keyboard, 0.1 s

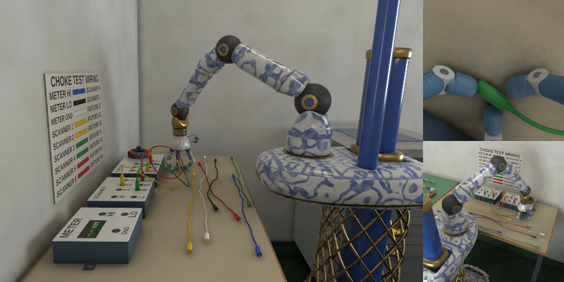R -125 407 1304, -1 100 4, 21 4 -98, 29, tips 0 -25 131, 18 11 132, -18 10 133. Base. Camera 1210, 1 21 98, 100 -3 0

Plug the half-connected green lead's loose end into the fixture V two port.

> i1 x5 index -2 -1 0 middle 1 -1 0
